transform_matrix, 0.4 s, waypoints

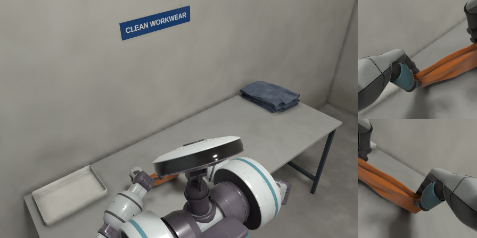R 657 -290 911, 28 -2 -96, 96 -9 28, 2, tips 21 44 153, 25 66 155, 6 67 155. L 679 -72 911, 27 -4 -96, -96 9 -27, 3, tips 22 -44 153, 30 -68 155, 4 -67 155. Base. Camera -426 368 2176, 68 -45 -58, -58 -81 -4
right matrix: 0.092 0.956 0.280 0.657 0.996 -0.090 -0.019 -0.290 0.007 0.280 -0.960 0.911; gripper: 0.002; thumb: 0.021 0.044 0.153; index: 0.025 0.066 0.155; middle: 0.006 0.067 0.155
left matrix: -0.092 -0.959 0.269 0.679 -0.996 0.085 -0.036 -0.072 0.011 -0.271 -0.963 0.911; gripper: 0.003; thumb: 0.022 -0.044 0.153; index: 0.030 -0.068 0.155; middle: 0.004 -0.067 0.155
base: 0.000 0.000 0.000

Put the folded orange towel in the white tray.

right matrix: 0.091 0.949 0.300 0.683 0.996 -0.088 -0.025 -0.290 0.003 0.301 -0.953 0.946; gripper: 0.000; thumb: 0.025 0.075 0.141; index: 0.029 0.045 0.145; middle: 0.007 0.057 0.150
left matrix: -0.088 -0.953 0.289 0.704 -0.996 0.083 -0.032 -0.070 0.007 -0.291 -0.957 0.945; gripper: 0.000; thumb: 0.025 -0.074 0.141; index: 0.029 -0.048 0.146; middle: 0.006 -0.055 0.149
